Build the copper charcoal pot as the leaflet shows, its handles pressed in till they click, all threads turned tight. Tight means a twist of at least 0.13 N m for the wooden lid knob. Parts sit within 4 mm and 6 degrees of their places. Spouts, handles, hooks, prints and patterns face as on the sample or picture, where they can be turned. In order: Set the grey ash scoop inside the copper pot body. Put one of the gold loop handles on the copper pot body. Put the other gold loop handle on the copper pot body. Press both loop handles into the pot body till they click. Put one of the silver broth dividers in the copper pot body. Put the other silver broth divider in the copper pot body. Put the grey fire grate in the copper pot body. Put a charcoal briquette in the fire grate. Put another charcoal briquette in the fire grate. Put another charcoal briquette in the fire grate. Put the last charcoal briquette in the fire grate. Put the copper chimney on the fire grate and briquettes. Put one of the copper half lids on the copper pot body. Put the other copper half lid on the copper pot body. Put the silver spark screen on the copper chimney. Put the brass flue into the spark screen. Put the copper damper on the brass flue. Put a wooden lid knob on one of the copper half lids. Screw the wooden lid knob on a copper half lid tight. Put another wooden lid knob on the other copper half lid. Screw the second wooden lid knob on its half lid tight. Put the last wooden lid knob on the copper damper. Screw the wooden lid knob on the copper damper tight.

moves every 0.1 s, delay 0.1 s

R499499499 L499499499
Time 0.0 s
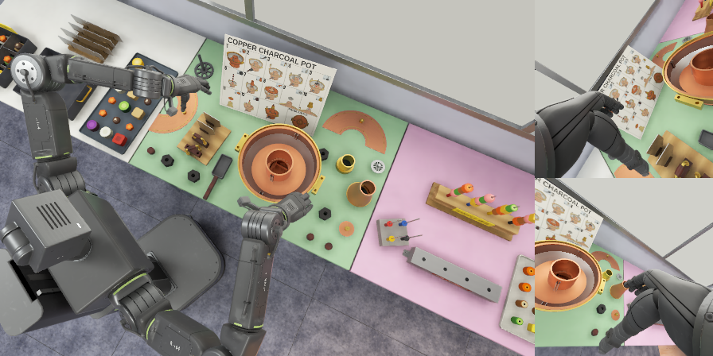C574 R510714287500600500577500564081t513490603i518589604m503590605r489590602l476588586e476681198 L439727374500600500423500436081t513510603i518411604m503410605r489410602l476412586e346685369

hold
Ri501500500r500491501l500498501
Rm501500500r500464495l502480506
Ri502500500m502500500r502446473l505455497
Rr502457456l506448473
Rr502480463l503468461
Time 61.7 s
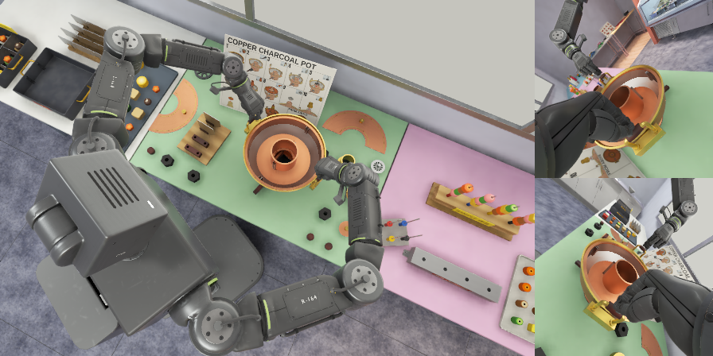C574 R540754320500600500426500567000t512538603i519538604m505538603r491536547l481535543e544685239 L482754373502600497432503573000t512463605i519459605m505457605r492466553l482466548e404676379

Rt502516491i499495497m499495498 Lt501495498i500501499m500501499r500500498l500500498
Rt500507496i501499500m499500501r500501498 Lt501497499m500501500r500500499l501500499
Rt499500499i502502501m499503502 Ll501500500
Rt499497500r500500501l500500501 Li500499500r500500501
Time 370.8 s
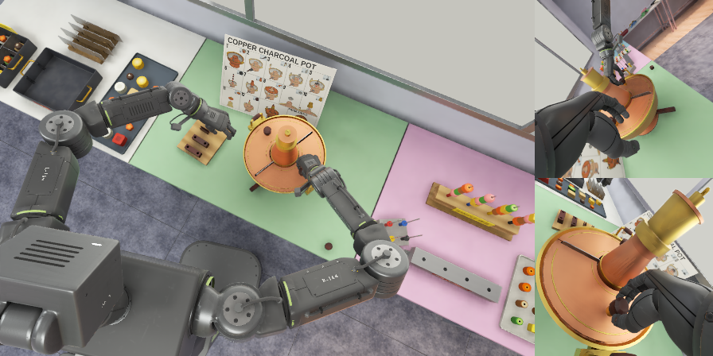C574 R526762327500600498480502598019t511522604i521554606m505554605r492534552l483532548e556678246 L459743353509600498405509529037t513485604i520436605m506435605r492467555l482467550e374681323

R500498501502563499500t504513497r500500498
R500498501502568499500r500500498l500500498e488526517
R499498501502571499500i498492498r500500498l500500498
R499498501502569499500
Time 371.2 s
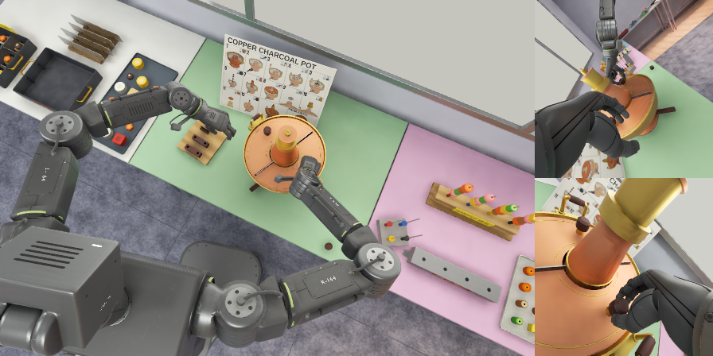C574 R526762327499600499550501587019t512522604i521554605m505554605r492534550l482533546e553686249 L459743352509600498405509529037t513485604i520436605m506435605r492467555l482467550e374681323

R498498500501552498500r500501498l500501498
R498498499500530498500
hold
hold
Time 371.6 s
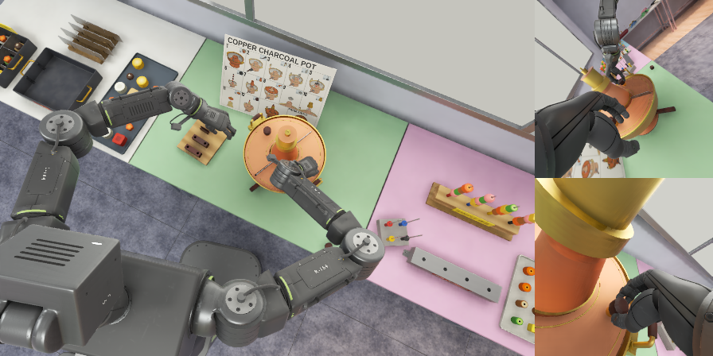C574 R526761328501600501582499557019t512523604i520555606m505554605r492534548l482533544e549691255 L459743353509600497405509529037t513485604i520436605m506435605r492467555l482467550e374681324

Rt503511497m500497499r500501499l500501499
Rt503509498i499492498m500498499
hold
Rt502507498i499494498
Rt501503500i499497500m500499500
R499498499500499500500t500499500i499500500m500501500
Rt500499500i500501500
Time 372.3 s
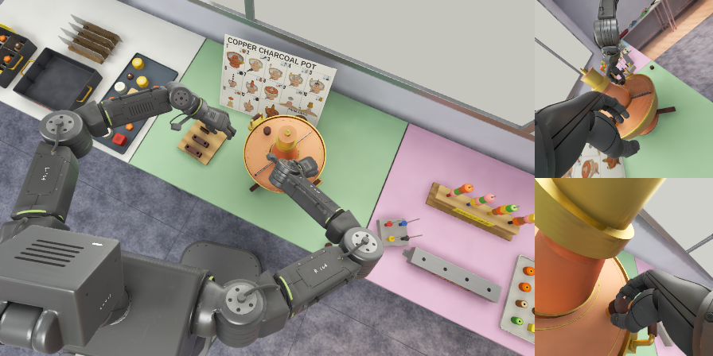C574 R526761327501600500583499556021t513522605i521555606m505555605r492535548l482534543e548692256 L459743353509600497405509529037t513485604i520436605m506435605r492467555l482467550e374681323

R499498500500496500500t500498500i500502500m500502500
R499498500500479500500t500498500i500502500m500502500e508490491
R499499500500457500500t500496500i500505500m500505500r500499501l500499501
R499499499500440500500i500505499r500500503l501498502
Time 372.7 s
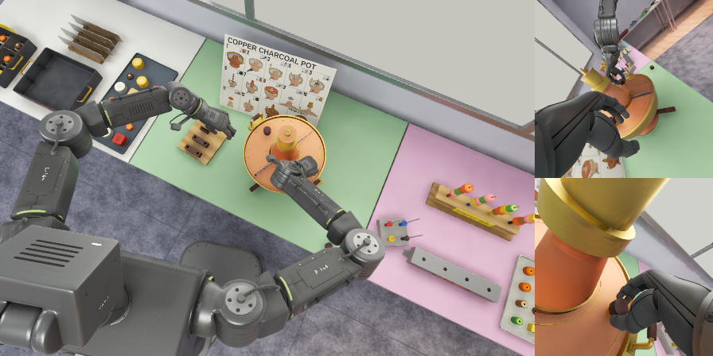C574 R526761328501600500576499565026t512519605i520558606m505557605r492535548l482534543e549691255 L459743353509600497405509529037t513485604i520436605m506435605r492467555l482467550e374681323

R499499498500432500500t500498500i500503499r500499503l500499504
R499499497499430501500r500499506e513473481
R499499498500432501500l500500502
R500497500501449501500l500500501e505473504
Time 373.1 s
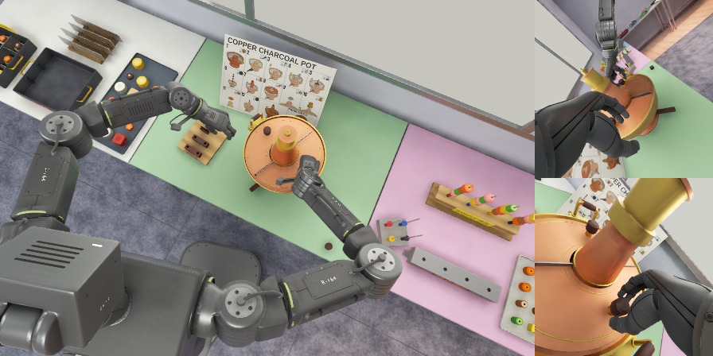C574 R526762327501600498511502599032t512517605i520562605m505561605r492534553l482533547e555684246 L459743352509600498405509529037t513485604i520436605m506435605r492467555l482467550e374681324

R501496502503471501500l500500501
Rr500500501l500500501
Rl500500501
Rl501500502
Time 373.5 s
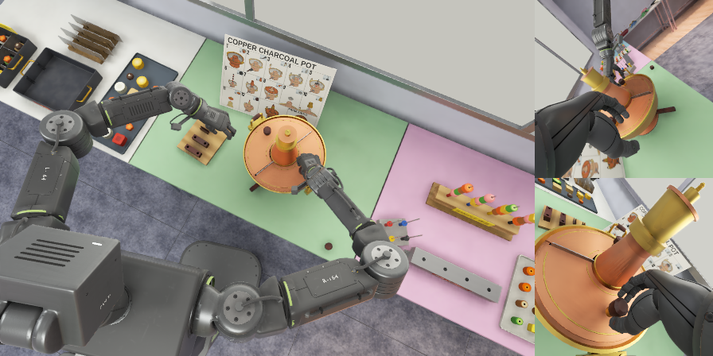C574 R526761328500600500476500597032t512517605i520562605m505561605r492534555l482533548e556677247 L459743353509600497405509529037t513485604i520436605m506435605r492467555l482467550e374681323

hold
Rt500505500i499495500m500496500
R498499499500501500500t500506500m500495500l500500501
Ri500495500m500495500
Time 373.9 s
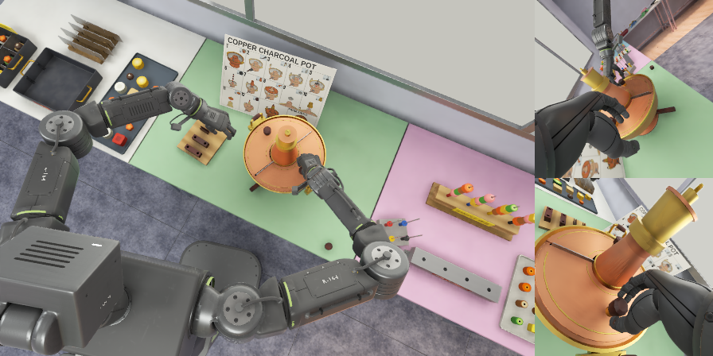C574 R526761328500600500476500597026t512520605i520558605m505558605r492534555l483533550e556677247 L459743353509600498405509529037t513485604i520436605m506435605r492467555l482467550e374681323

Rt500505500i500495500m500495500
R498500498500501500500t501501500i500499500m501500500
R499500498500502500500t501506499i499497499m500498499
R498501498500510500500t502511497i499495498m500496498r500500498l500500498
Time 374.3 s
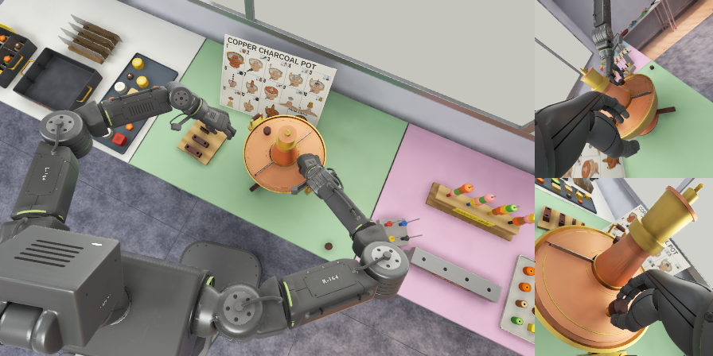C574 R526761328500600500478500597023t512522605i520557606m505557605r492534555l482533550e556677246 L459743353509600497405509529037t513485604i520436605m506435605r492467555l482467550e374681323

R498501498499529499500t502514496i499493498m500493497
R498501498500549499500r500500497l501500498
R499499499501563499500i499492499m500492498l501500498
R500499500502569499500i499492498r500500498
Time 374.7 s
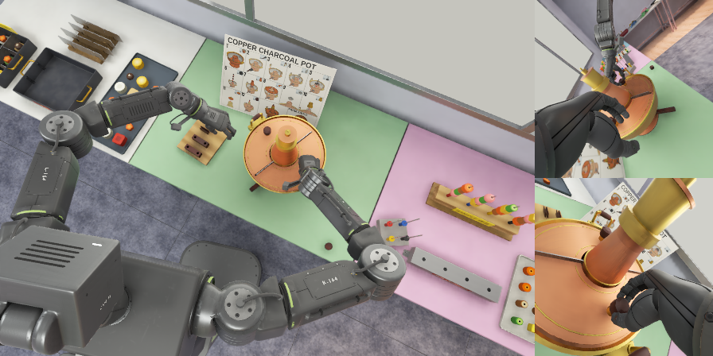C574 R526762327500600498511502599020t513524604i520556605m505556605r492534553l483533548e556681246 L459743353509600498405509529037t513485604i520436605m506435605r492467555l482467550e374681323

R500499500502570499500r499500498l500500498e481527531
R499499500501562499500
R499499500501542499500t501514496i499494498m500494498r500500498l500500498
hold
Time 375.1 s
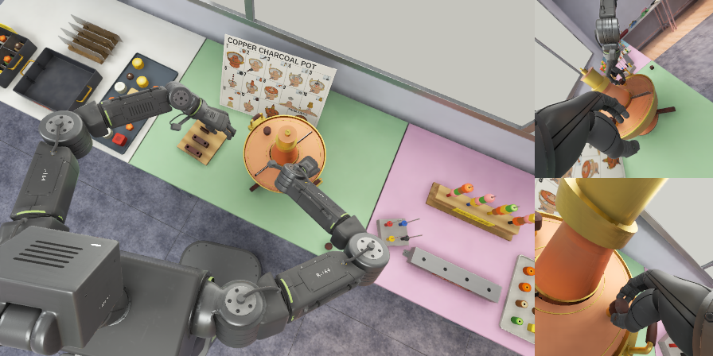C574 R526762327500600500575500566020t513523604i520555605m505555605r492533551l482533546e551689252 L459743353509600498405509529037t513485604i520436605m506435605r492467555l482467550e374681323

Ri499495499r500501498l500500498
R499499498
hold
Rt501512497m500495498r500501499l500501500
Rt500505499i499498499m500498499r500500499
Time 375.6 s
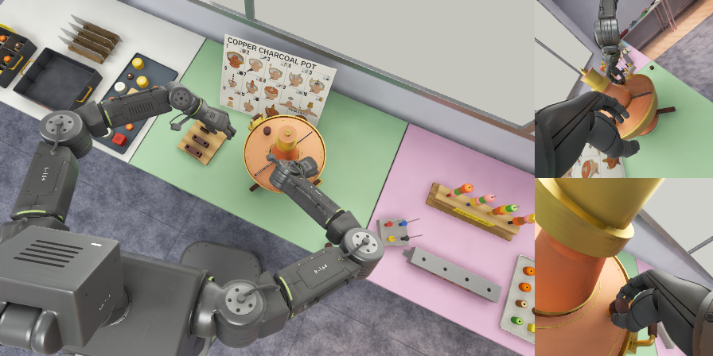C574 R526762327501600500582499557020t512523604i521555605m505556605r492534548l482533544e549691255 L459743353509600498405509529037t513485604i520436605m506435605r492467555l482467550e374681323

R499498499500499500500t500499500i500501500m500499500r500500501l500500501
Rt500499500m500501500r500499501l500499500
R499498500500497500500t500498500i500502500m500501500
R499498500500482500500t500498500i500502500m500502500
R499498500499462500500t500496500i500504500m500504500
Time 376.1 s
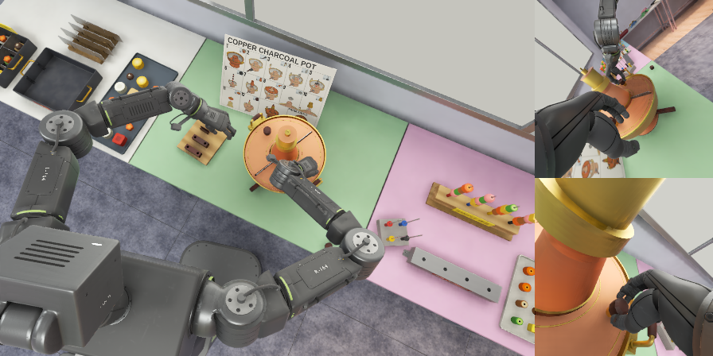C574 R526761328501600500581499559025t512520604i521558605m505557605r492534549l482533544e549691255 L459743353509600497405509529037t513485604i520436605m506435605r492467555l482467550e374681323

R499499499499446500500i500503500
R499499498500437500500t500498500l501500501e516476475
R499499498500435501500r500500503l500500502
R499498498500435501500l501500503
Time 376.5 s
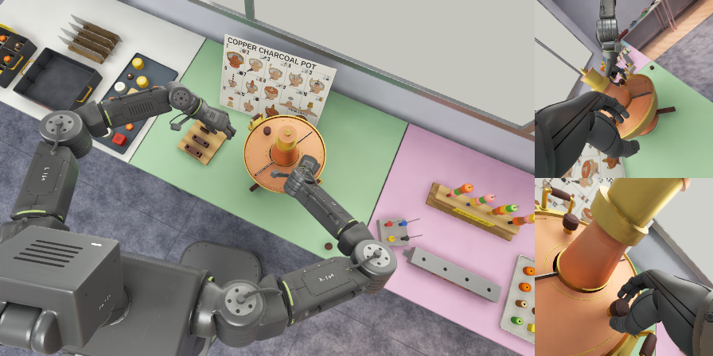C574 R526762327501600499526501596031t512517604i521561605m505561605r492534550l482533545e554684247 L459743353509600498405509529037t513485604i520436605m506435605r492467555l482467550e374681323

R499497500501451501500r500499503l500501504
R500497501502471501500t501500500i499500500r500500502l500500503
Rr500500502l500500502
R499499499501497500500l500500501
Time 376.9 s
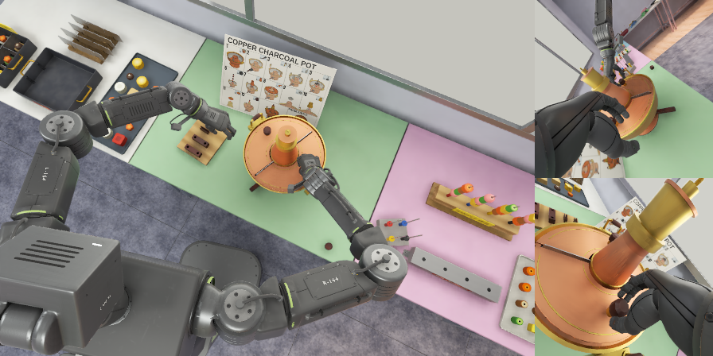C574 R526761328500600499484501599031t513517604i520561605m505561605r492533553l482533549e556679245 L459743353509600497405509529037t513485604i520436605m506435605r492467555l482467550e374681323

Rr500500502l500500501
hold
hold
Rt500505500i500495500m500495500
R499499499500501500500
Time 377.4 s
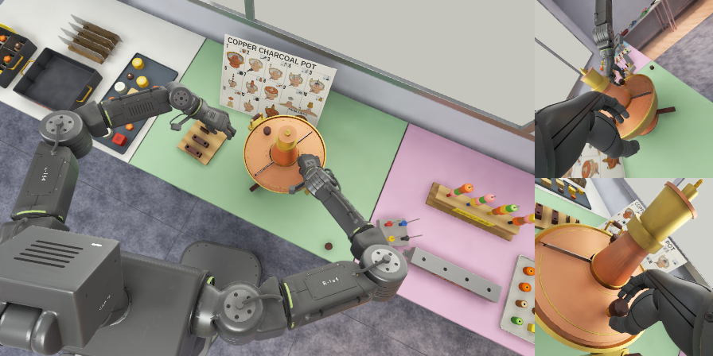C574 R526761327500600500483500599031t513517605i520561605m505561605r492533555l482533550e556679245 L459743353509600498405509529037t513485604i520436605m506435605r492467555l482467550e374681323

Rt500505500i500495500m500495500
R499498499500502500500t499500500i500495500m500495500
R499499499t500499500i500499500m500495500
R499500499500505500500t500505499i500498499m500498499
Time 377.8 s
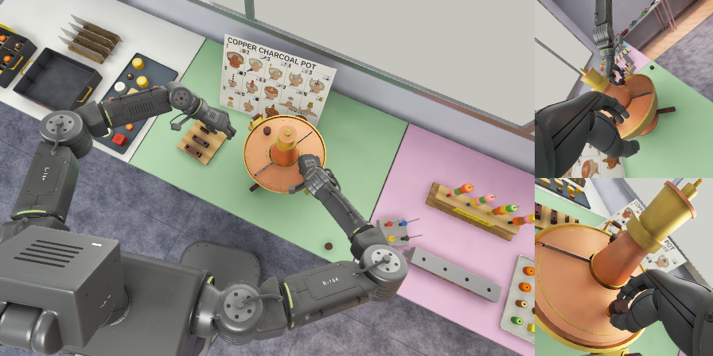C574 R526761328500600500484500599023t513520605i520555606m505556606r492533555l482533550e556679245 L459743353509600497405509529037t513485604i520436605m506435605r492467555l482467550e374681323

R498501498500521500500t501512497i500497499m500498498r500501498l501500499
R498500498500540500500t501515497i499495499m500497498r500500497l501500498
R499499499501556500500t501512497i499495499m500496498e492521510
R499499500501563499500t502511497i499494498m500493498r500500498l500500498
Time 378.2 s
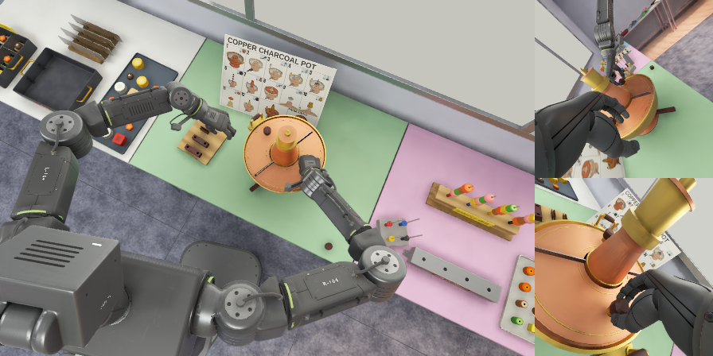C574 R526762327500600499510501599020t512523604i520555605m505556605r492534553l482533548e555683245 L459743353509600498405509529037t513485604i520436605m506435605r492467555l482467550e374681323

R500499501501565499500t502511497r500500498l500500498
R499498500501561499500r500500498
R499498499501544499500t502512497r500500498l501501498
R498498499500525499500e490508517
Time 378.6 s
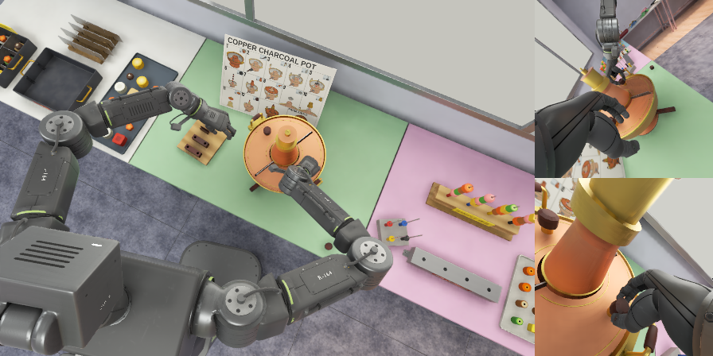C574 R526762327500600500567500574020t513523604i520554605m506555605r492533551l482533546e551689251 L459743353509600498405509529037t513485604i520436605m506435605r492467555l482467550e374681323

Rr500501498l500500498
hold
hold
R499499499
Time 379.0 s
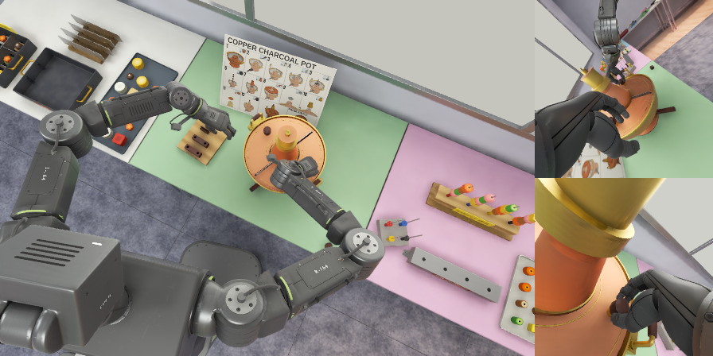C574 R526762327500600500581500558020t513523604i520554605m506555605r492534549l482533544e549691255 L459743353509600498405509529037t513485604i520436605m506435605r492467555l482467550e374681323

Rt501506499i500497500m500497499l500501500
R499498499500499500500t500501500i500500501m500499500l500500501
R499498499500498500500t500499500i500501500m500501500
R499498499t500499500i500502499m500502500
R499498499500488500500t500498499i500502499m500502499
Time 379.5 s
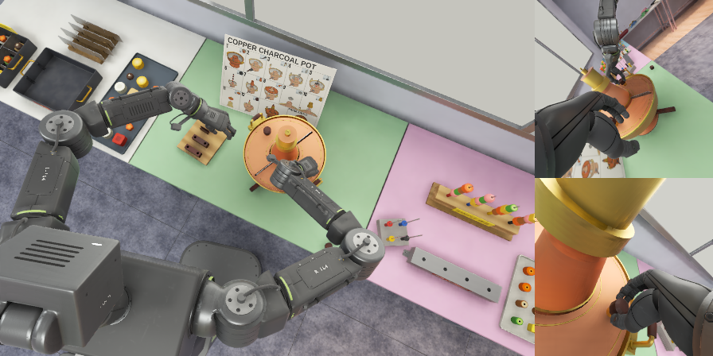C574 R526761327500600500580500559023t513521605i520556605m506557606r492534549l482533545e549691255 L459743353509600497405509529037t513485604i520436605m506435605r492467555l482467550e374681323

R499498499500469500500t500497500i500503500m500503500l500500499
R499499499500452500500t500496500i500503500m500503500
R499499498500441500500t500498500m500503500r500500501l501500500e516478474
R500499498500438500500i500502500r500499502l500500502
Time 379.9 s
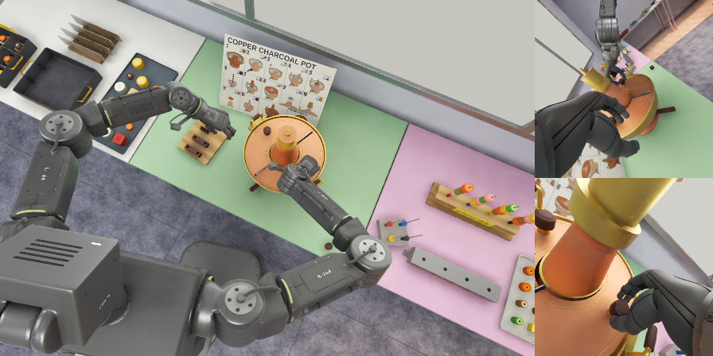C574 R526761328500600499549501587030t512517604i520559605m506560605r492534549l482533544e553687249 L459743353509600497405509529037t513485604i520436605m506435605r492467555l482467550e374681323

R499499498500436500500r500499505l500500503
R499498499501441501500
R499498500501449501500i500501500l500500503e504472508
R500497501502457501500r499501503l500500503
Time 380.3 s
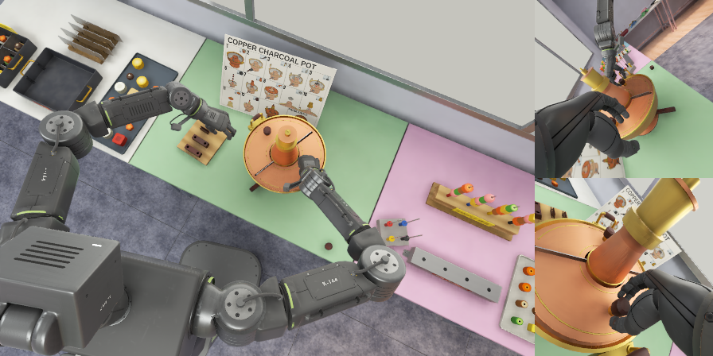C574 R526762327501600498483502599031t512518604i520560605m506561605r492533553l482533547e556679246 L459743353509600498405509529037t513485604i520436605m506435605r492467555l482467550e374681323

R501497501501462500500
R502497501501463500500e497500510
R500497501501461500500
R498498500501457501500
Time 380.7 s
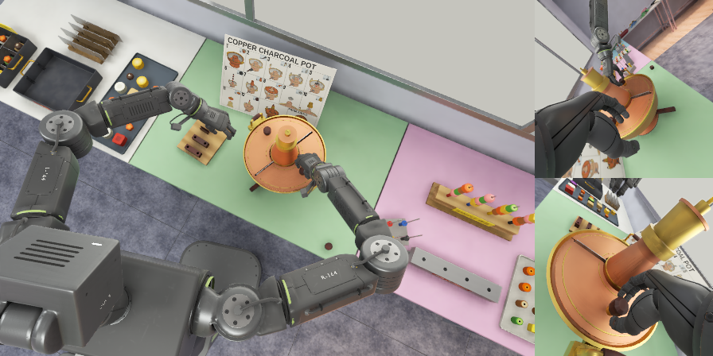C574 R527762327502600499448502585031t512518604i520561605m506561605r491534555l482533550e556674249 L459743353509600497405509529037t513485604i520436605m506435605r492467555l482467550e374681323

R497498499501450501500
R497498499500444501500
R497498500500439501500
R497498500500441501500e476513545
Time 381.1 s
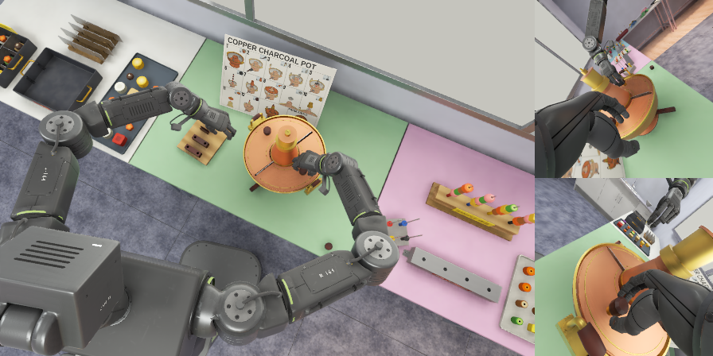C574 R527761327501600500407501536031t512518604i520561605m506561605r491534555l482533550e551683256 L459743353508600498405509529037t513485604i520436605m506435605r492467555l482467550e374681323

R498498499500457501500
R498498499500476500500
hold
hold
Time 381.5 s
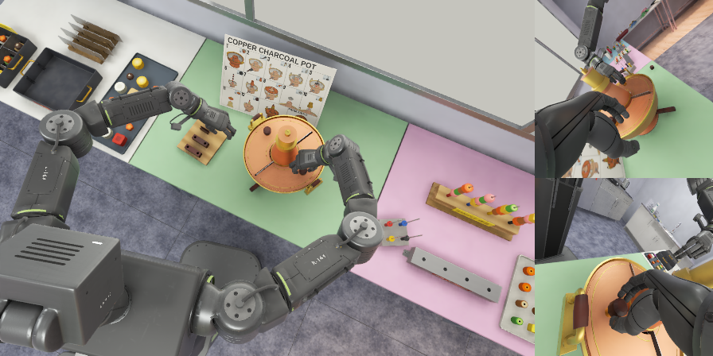C574 R526761328500600500400500500031t512518604i520561605m506561605r491534555l482533550e547685264 L459743353509600497405509529037t513485604i520436605m506435605r492467555l482467550e374681324

hold
hold
hold
Re498506500
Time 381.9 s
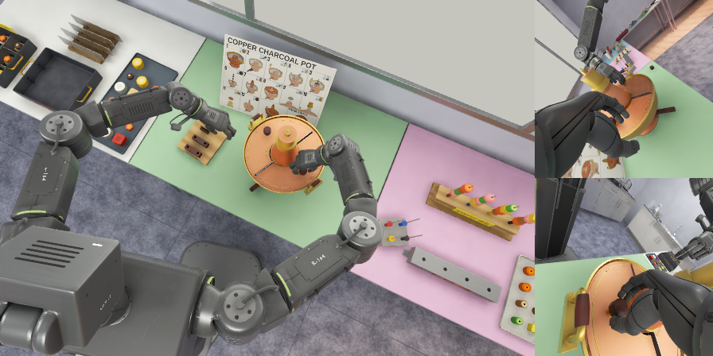C574 R526761327500600500400500499031t512518604i520561605m506561605r491534555l482533550e547685264 L459743353509600498405509529037t513485604i520436605m506435605r492467555l482467550e374681324

Re497512498
Re496517496
hold
hold
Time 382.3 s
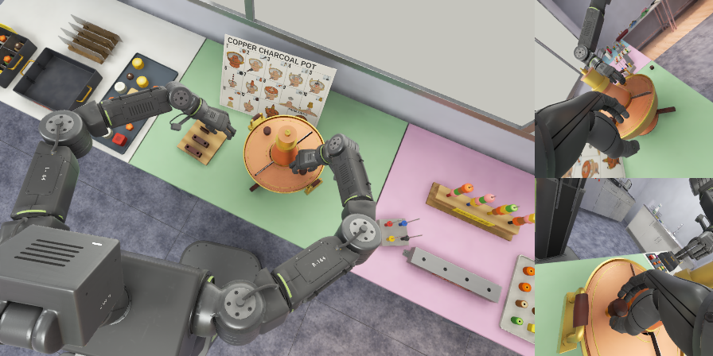C574 R526761327500600500400500499031t512518604i520561605m506561605r491534555l482533550e547687263 L459743353509600498405509529037t513485604i520436605m506435605r492467555l482467550e374681323

hold
hold
hold
Rt500504500i500496500m500495500
hold
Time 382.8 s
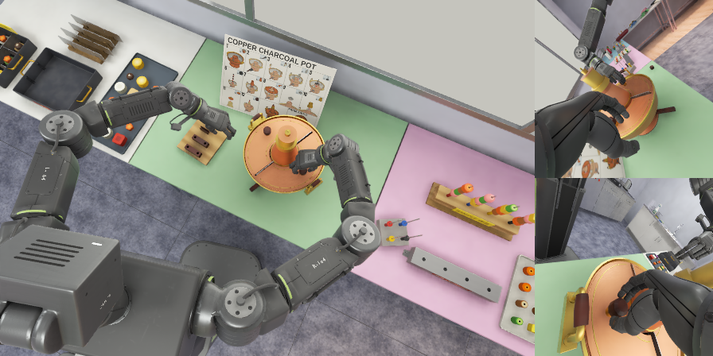C574 R526761328500600500400500499031t512518604i520561605m506561605r491534555l482533550e546689262 L459743353509600497405509529037t513485604i520436605m506435605r492467555l482467550e374681323

R499499499500501500500t500504500i500496500m500495500
Rt500501500i500496500m500495500
R499500499500502500500t500499500i500496500m500495500
R499500499500505500500i500498500m499500500
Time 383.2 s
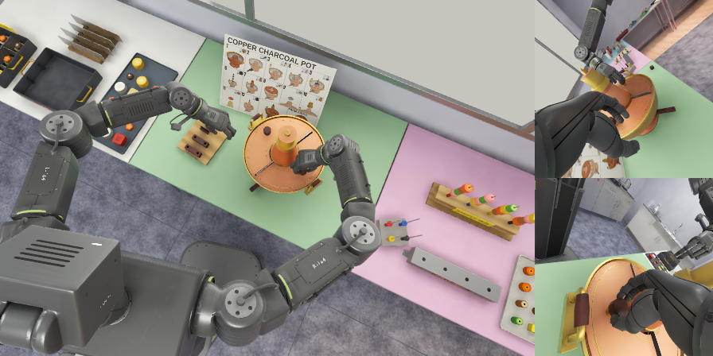C574 R526761328500600500400500500023t512520604i521556605m506555606r491534555l482533550e546689262 L459743353509600497405509529037t513485604i520436605m506435605r492467555l482467550e374681323

R499500499500523500500t501505499i499499500m499499499
R499500499501544500500t501512498i499498499m499497498r500500498l501500498
R500499498501561499500t501512498i499496499m500495498
R500499497501567500500t501512497i499494498m500495498r500500497
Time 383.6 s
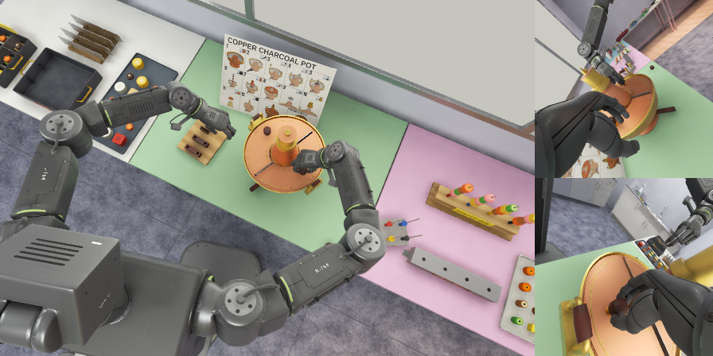C574 R526762328501600500404501529021t512521604i520555605m505555605r491534555l482533549e549688258 L459743353509600497405509529037t513485604i520436605m506435605r492467555l482467550e374681323

R499499498501563500500m500494498l501500498
R498499499501557501500i499493498r500500498
R497499499502551501500r500500498l500500498
R497499499502549501500r500500498l500500498
